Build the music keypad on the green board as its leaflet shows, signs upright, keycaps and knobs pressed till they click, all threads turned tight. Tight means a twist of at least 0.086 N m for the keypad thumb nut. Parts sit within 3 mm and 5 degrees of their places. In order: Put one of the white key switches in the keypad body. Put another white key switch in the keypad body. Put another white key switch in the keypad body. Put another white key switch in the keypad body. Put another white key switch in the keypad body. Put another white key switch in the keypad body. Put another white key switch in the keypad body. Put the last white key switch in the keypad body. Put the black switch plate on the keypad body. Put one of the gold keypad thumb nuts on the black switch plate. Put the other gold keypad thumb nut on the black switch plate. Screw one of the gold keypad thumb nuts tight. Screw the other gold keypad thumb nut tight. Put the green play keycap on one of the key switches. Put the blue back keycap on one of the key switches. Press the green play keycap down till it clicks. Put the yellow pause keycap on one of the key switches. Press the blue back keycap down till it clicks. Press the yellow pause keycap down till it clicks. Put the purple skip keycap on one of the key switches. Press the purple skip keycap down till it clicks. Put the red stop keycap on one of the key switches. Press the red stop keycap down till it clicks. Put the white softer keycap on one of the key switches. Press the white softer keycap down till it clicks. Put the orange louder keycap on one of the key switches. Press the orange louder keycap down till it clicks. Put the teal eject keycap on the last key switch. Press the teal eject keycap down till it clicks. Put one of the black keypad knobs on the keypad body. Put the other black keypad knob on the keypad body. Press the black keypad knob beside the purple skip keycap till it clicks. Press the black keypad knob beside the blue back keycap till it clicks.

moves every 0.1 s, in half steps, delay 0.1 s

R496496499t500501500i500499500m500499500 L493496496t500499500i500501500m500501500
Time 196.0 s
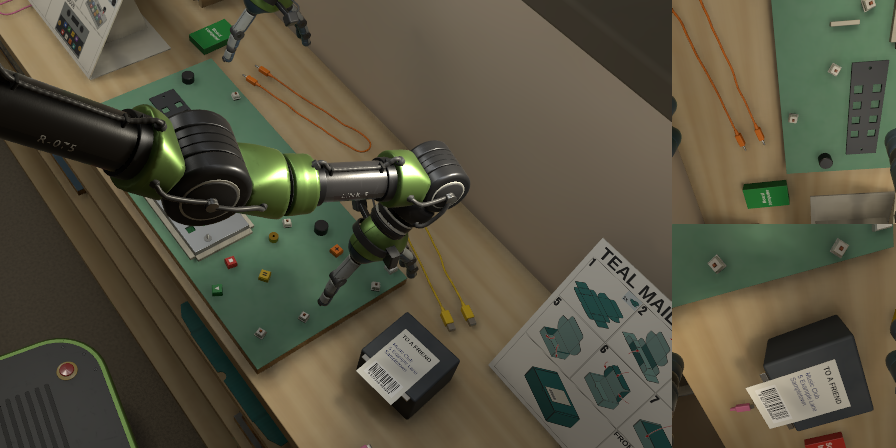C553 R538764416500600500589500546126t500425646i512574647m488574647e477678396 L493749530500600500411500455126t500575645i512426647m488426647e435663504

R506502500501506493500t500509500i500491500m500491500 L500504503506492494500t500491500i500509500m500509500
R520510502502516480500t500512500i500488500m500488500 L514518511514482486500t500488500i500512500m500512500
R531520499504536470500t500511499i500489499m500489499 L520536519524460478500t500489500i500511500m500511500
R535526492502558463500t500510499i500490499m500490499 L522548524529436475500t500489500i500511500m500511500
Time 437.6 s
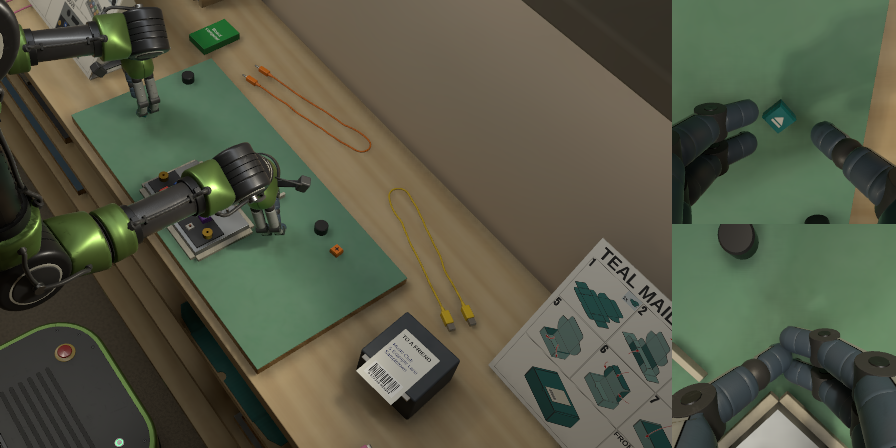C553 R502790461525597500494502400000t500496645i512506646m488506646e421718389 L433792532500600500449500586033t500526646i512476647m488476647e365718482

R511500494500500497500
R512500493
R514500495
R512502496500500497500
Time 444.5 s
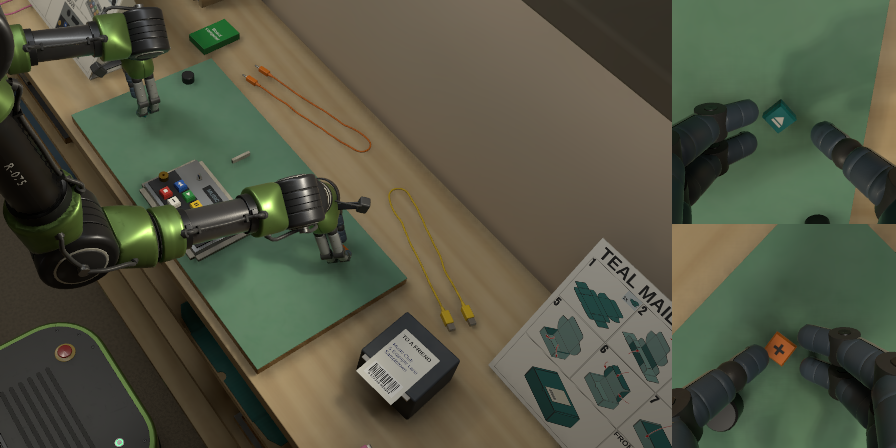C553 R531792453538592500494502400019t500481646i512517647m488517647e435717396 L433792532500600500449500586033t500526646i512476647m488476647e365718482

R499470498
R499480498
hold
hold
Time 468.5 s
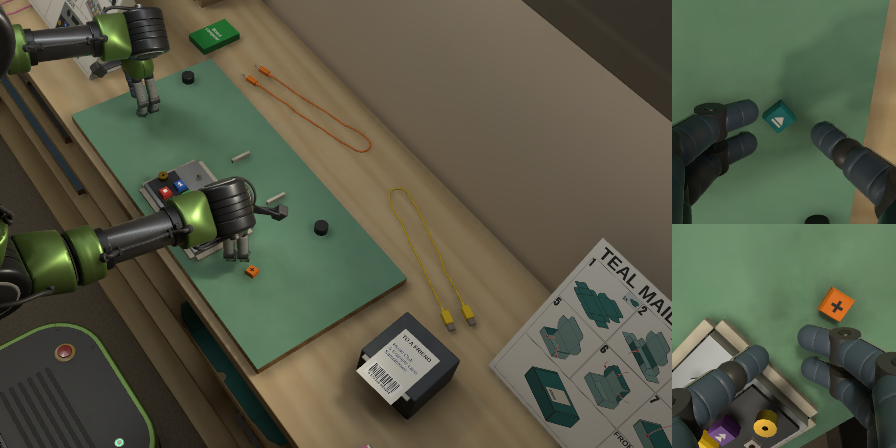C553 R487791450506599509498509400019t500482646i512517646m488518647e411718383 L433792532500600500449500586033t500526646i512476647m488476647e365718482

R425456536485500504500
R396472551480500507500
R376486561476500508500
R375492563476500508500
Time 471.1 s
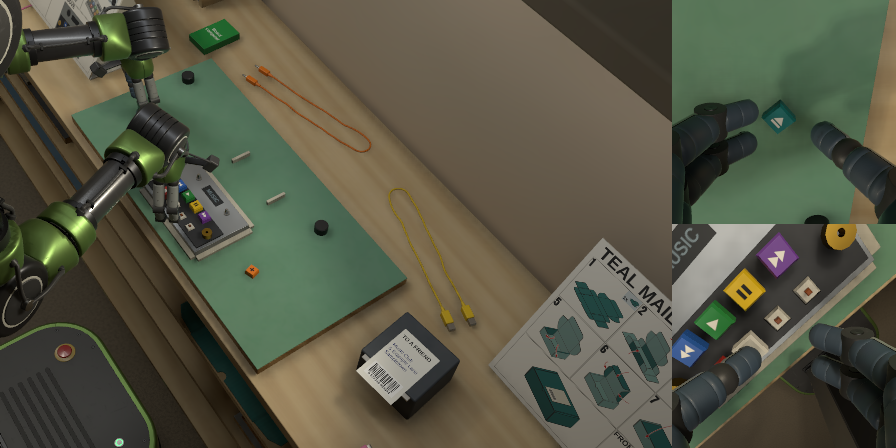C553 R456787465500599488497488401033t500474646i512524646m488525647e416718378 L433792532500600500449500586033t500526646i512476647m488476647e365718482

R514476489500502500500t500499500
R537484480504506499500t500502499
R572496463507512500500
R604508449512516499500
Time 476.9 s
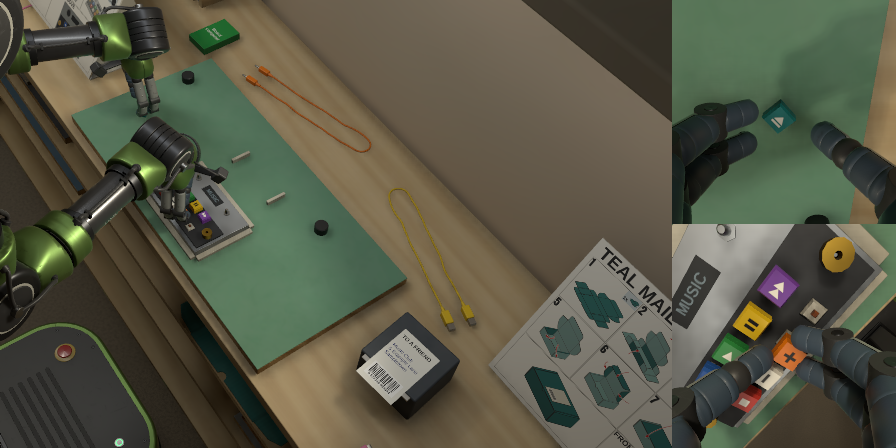C553 R460789467499600499480499402012t500485645i512513646m488514647e414717376 L433792532500600500449500586033t500526646i512476647m488476647e365718482

R499512498
hold
R499506498
Rt500504500m500494498
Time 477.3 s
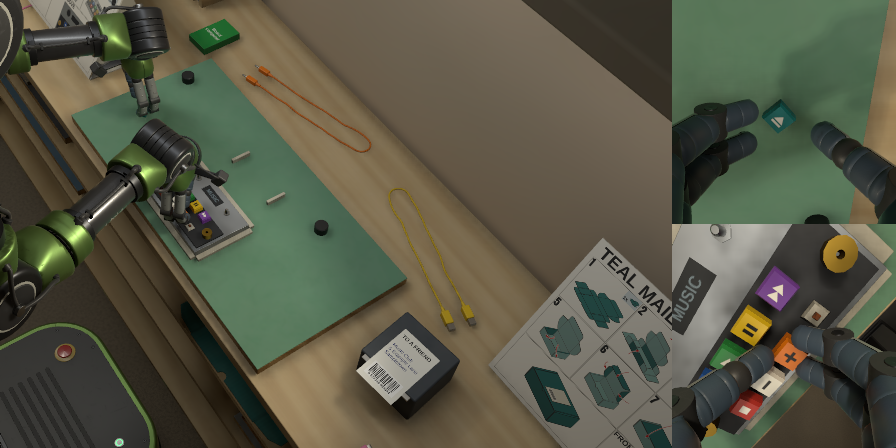C553 R460791467499600498479498402012t500485645i512513646m488514647e415717377 L433792532500600500449500586033t500526646i512476647m488476647e365718482

R499500498
hold
R499500498
hold
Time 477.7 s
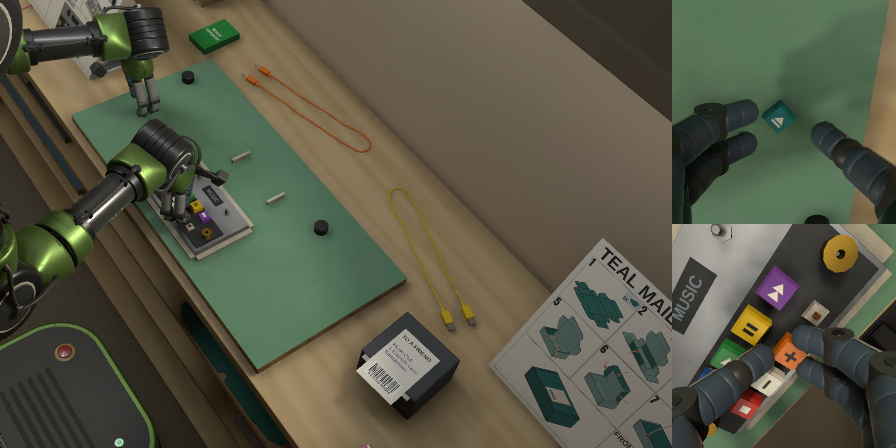C553 R460790467499600499479498402012t500485646i512513646m488514647e415717377 L433792532500600500449500586033t500526646i512476647m488476647e365718482

hold
hold
Rt500503499 L499510498t500496500i500503500m500503500
R499500498t500501499i500499499m500498499 L500522497t500494500i500505500m500506500
Rt500499500i500501500m500501500 L500528497t500494500i500505500
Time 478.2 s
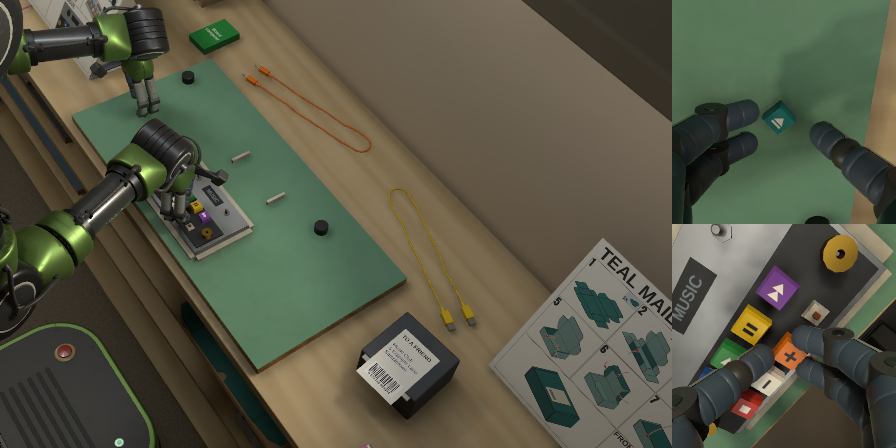C553 R460790467499600498479498402012t500485646i512513646m488514647e415717377 L433793532500600500449500586030t500524646i512477647m488477647e365718482

R499498498t500498500i500502500m500502500 L502524499t500494500i500505500m500506500
Rt500497500i500503500m500503500 L500514500t500494500i500505500m500506500
R499496498 Lt500494500i500505500m500506500
R499488498 Lt500494500i500505500m500506500
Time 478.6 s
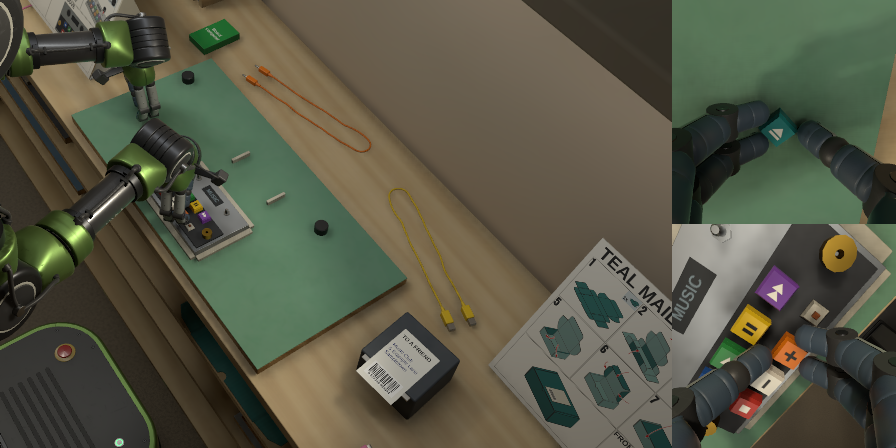C553 R460790467499600498479498402016t500483645i512516646m488517647e414717377 L433797532500600500449500586016t500517646i512483647m488484647e366718483

R499480498t500498501i500500501 Lt500498499i500505500m500501499
R499476496t500499500i500499500 Lt500497499i500501500m500502499
R497478490i500500501 Lt500494497i500503498m500505498
R495482476491500502500i500501500 Lt500492497i500503498m500506498
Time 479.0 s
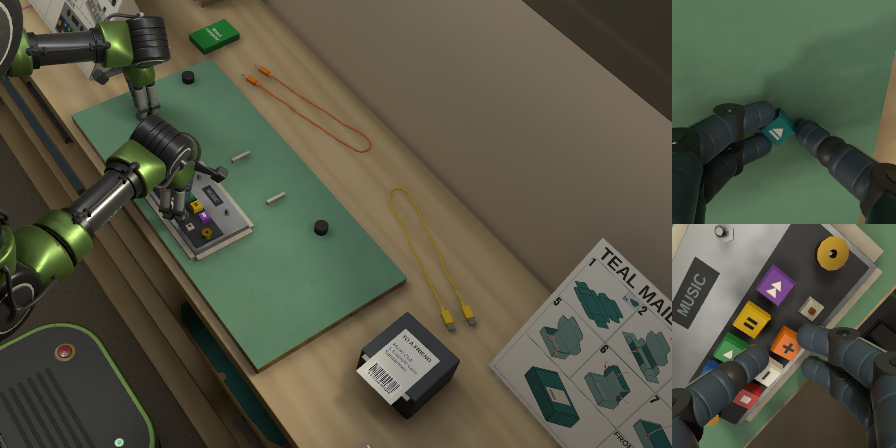C553 R460787466499600498479498402019t500482646i512516647m488518647e414717376 L433797532500600500449500586013t500516646i512485647m488485647e366718483

R493486468484500502500i500501500m500499499
R492488466482500503500 L499496498i500504499
R492492473486500501500 L499490498
R494496482491500502500 L499484498
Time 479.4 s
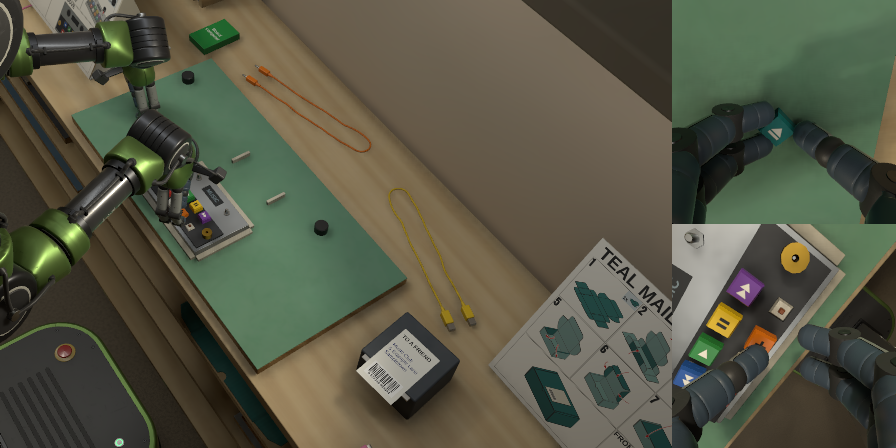C553 R459785461498599490479490403019t500481645i512517647m488517646e413717375 L433796532500600500449500586012t500514645i512485647m488486647e366718482

R496498491 L499482498
hold
L499492498
hold
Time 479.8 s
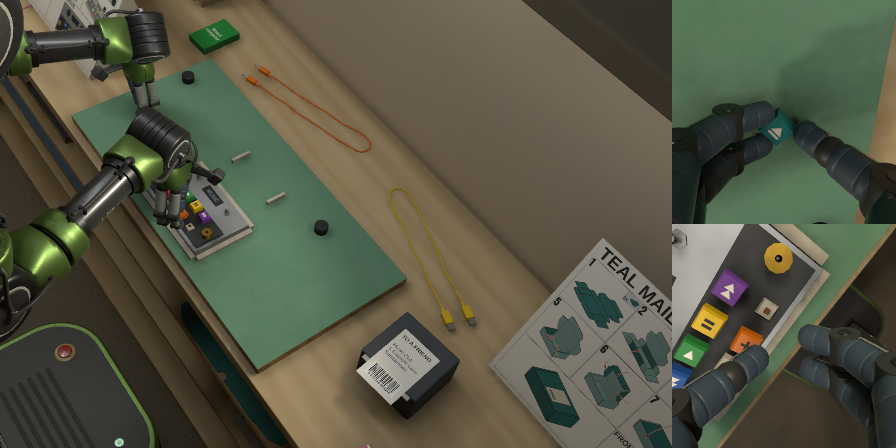C553 R459785460497599488479488403019t500481645i512517647m488517646e413717375 L433794532500600500449500586012t500514645i512485647m488486647e366718482

hold
hold
R501500512506492498500
R504502525513484498500
R505502534519480496500
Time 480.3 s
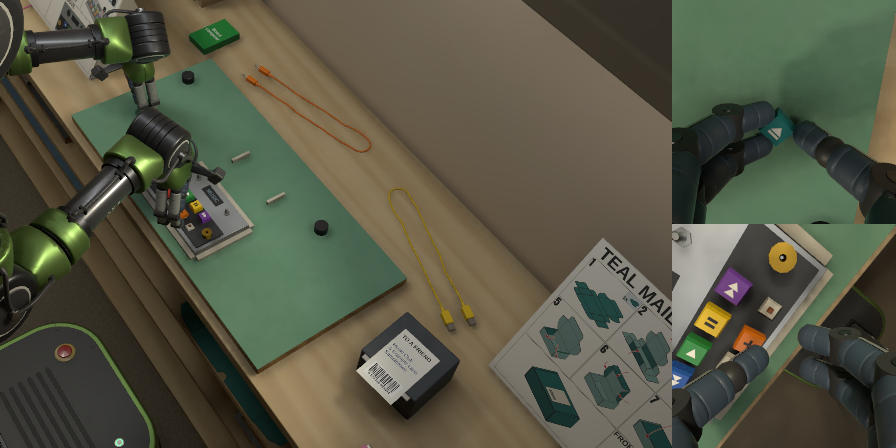C553 R459785461498600491483490402019t500481645i512517647m488517646e414717375 L433794532500600500449500586012t500514645i512485647m488486647e365718482

R505504534520480497500
R504512525516486498500
R501524512
R500530503 Lt500495498i500505498
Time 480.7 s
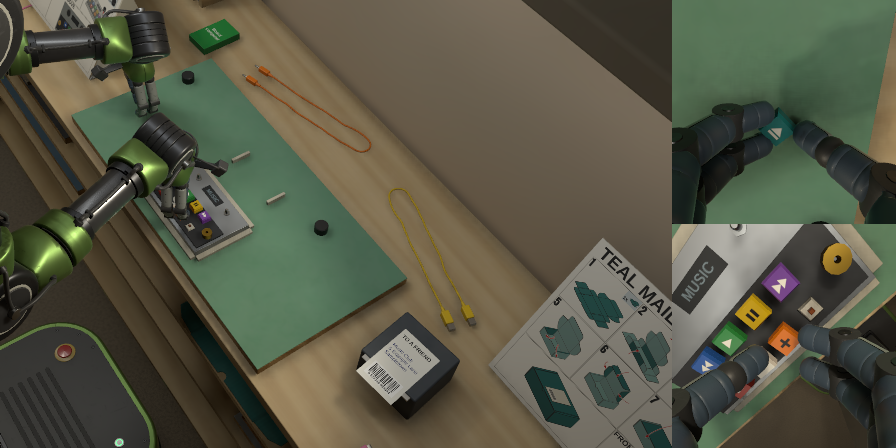C553 R460787466500600500492500400019t500481645i512517647m488517646e414717376 L433794532500600500449500586012t500514645i512485647m488486647e365718482

R500528500
R499518498
hold
R499504498
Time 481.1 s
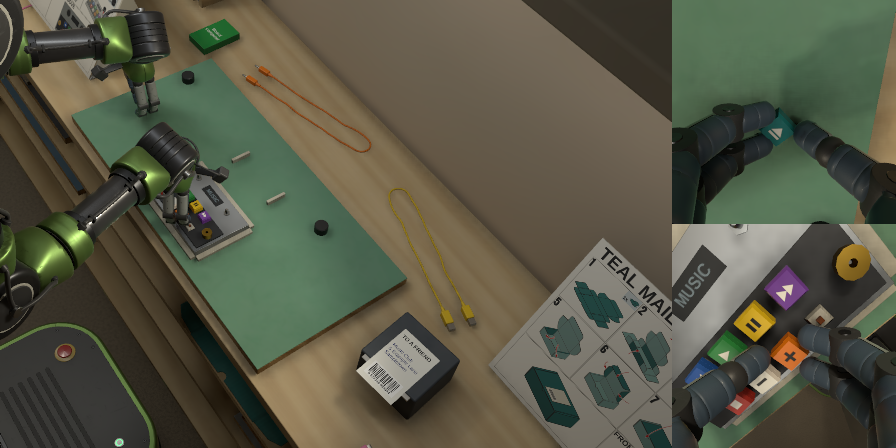C553 R460790467500600500492500400017t500483645i512517647m488517646e414717377 L433794532500600500449500586012t500515645i512486646m488486647e365718482

hold
hold
Rt500502501i500496500m500496500
Rt500503501i500495500
Rt500503501i500495500m500495500
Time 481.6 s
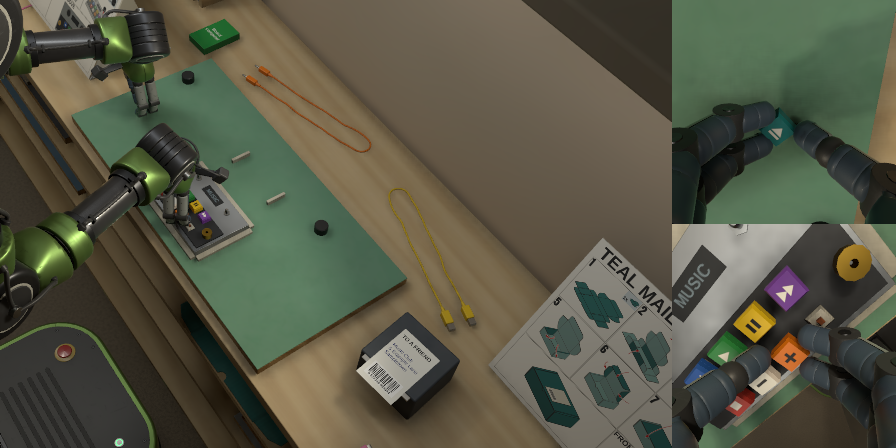C553 R460791467500600501492501400016t500483645i512517647m488516646e414717377 L433794532500600500449500586012t500515645i512486646m488486647e366718482

Rt500501500i500499500m500499500
Rt500503499i500497499m500497499
Rt500505497i500496498m500496498
hold
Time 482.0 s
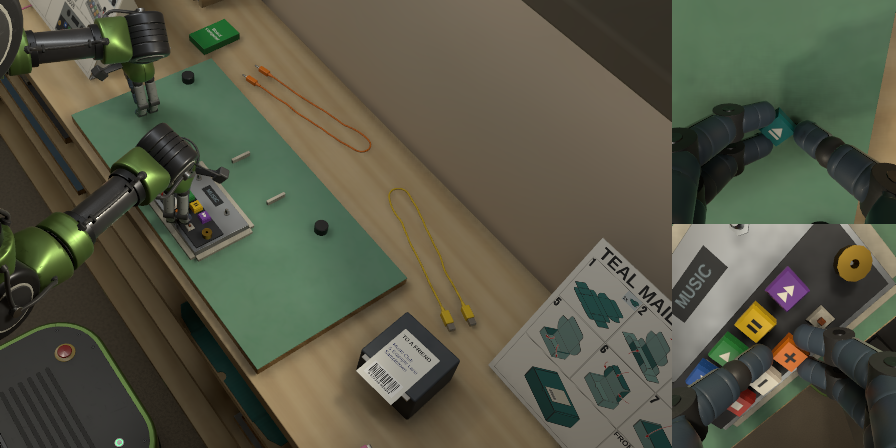C553 R460791467500600501492501400013t500484646i512514647m488515647e414717377 L433794532500600500449500586012t500515645i512486646m488486647e366718482

R496502498498502501500t500506498i500495498m500495498
R496500498500506500500i500496499m500495499
R498500497500510500500
R498500497500512500500
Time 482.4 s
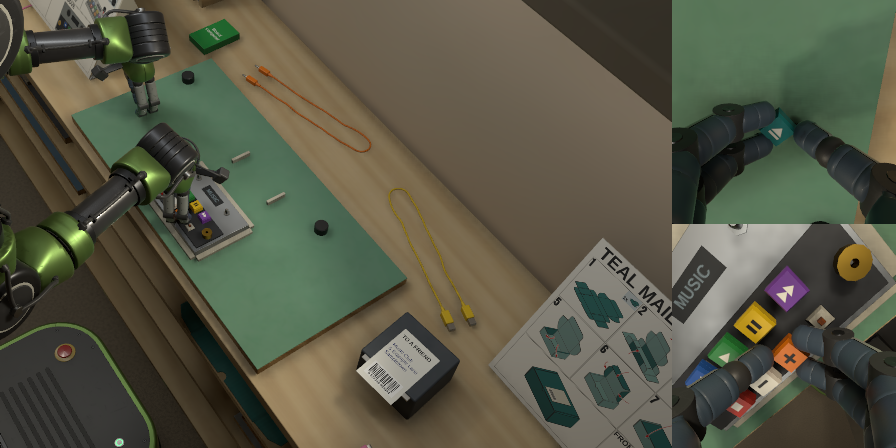C553 R460791467500600500490500401012t500485645i512514646m488515646e414717377 L433794532500600500449500586012t500515645i512486646m488486647e365718482

hold
hold
hold
hold
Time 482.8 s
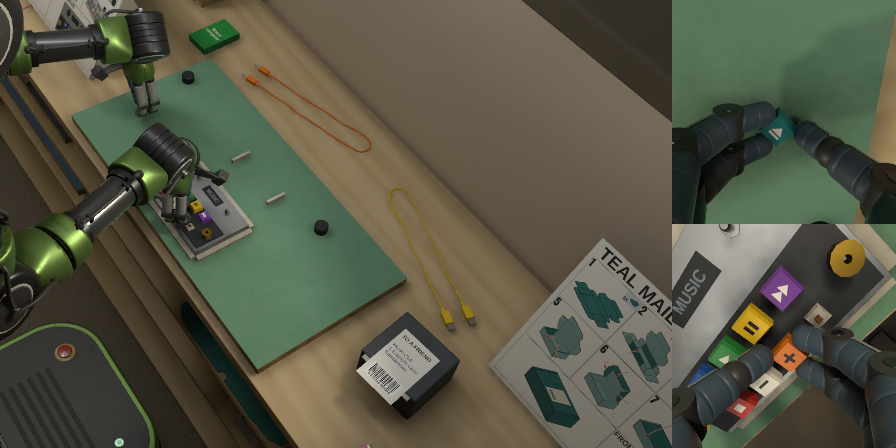C553 R460791467500600500485500401012t500485645i512513647m488514647e414717376 L433794532500600500449500586012t500515645i512486646m488486647e365718482

Rt500503499i500498499m500498499
R499498498t500499500i500499500m500499500
Rt500498500i500502500m500502500
Rt500498500i500503500m500503500
Rm500502500
R498496501
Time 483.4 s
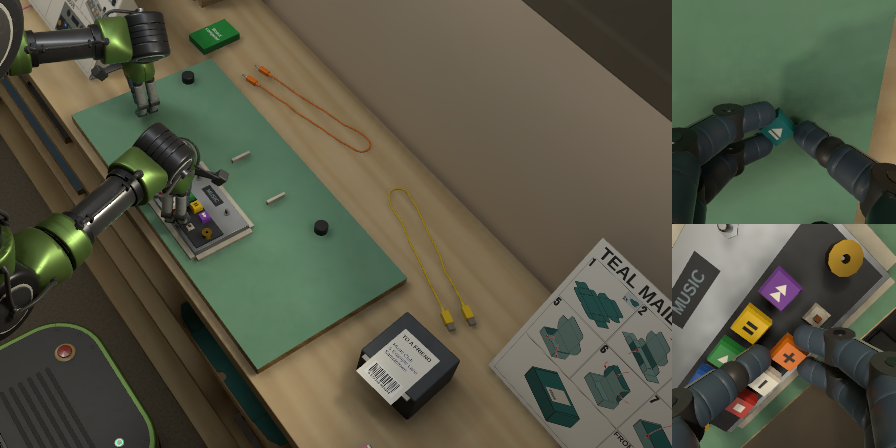C553 R460791466500600500485500401016t500483645i512516647m488516647e414717376 L433794532500600500449500586012t500515645i512486646m488486647e365718482

R498488501
R499478498t500499500
R498474494i500501500m500501500
R497476490497500500500
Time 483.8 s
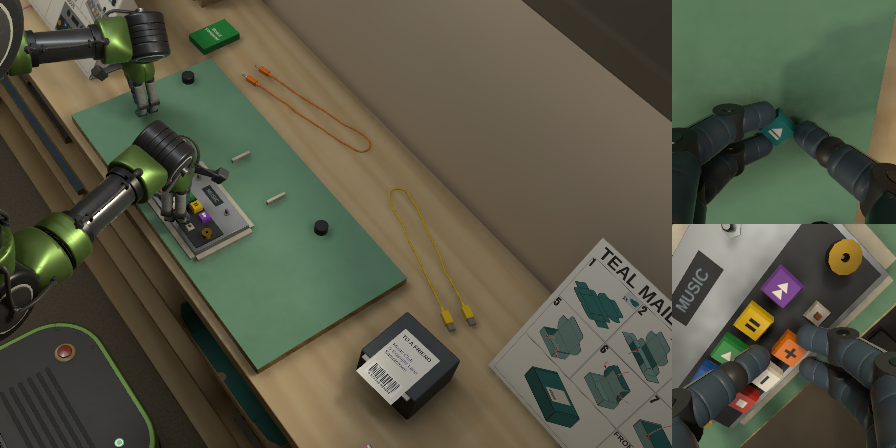C553 R460789467500600500485500401017t500482645i512516647m488517647e414717376 L433794532500600500449500586012t500515645i512486646m488486647e365718482

R496480478490500500500
R494484469481500502500
R493488468480500503500
R495492474482500503500
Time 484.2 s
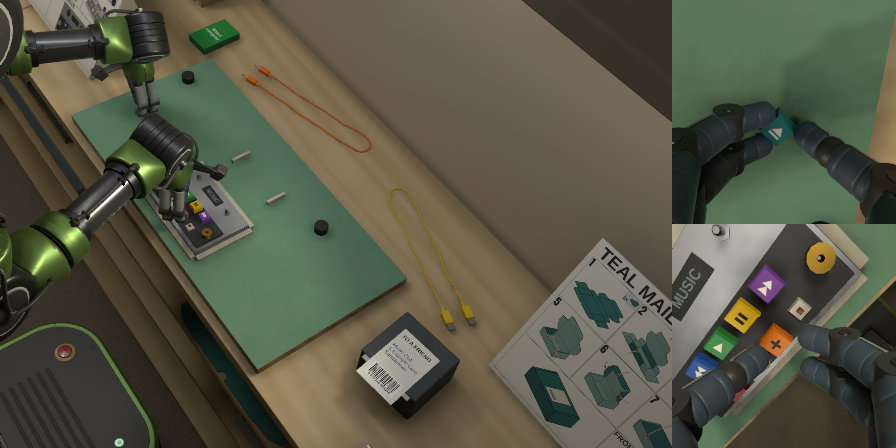C553 R460786463500600496485496401019t500482645i512517647m488518647e413717375 L433794532500600500449500586012t500515645i512486646m488486647e365718482

R497496482
hold
hold
hold
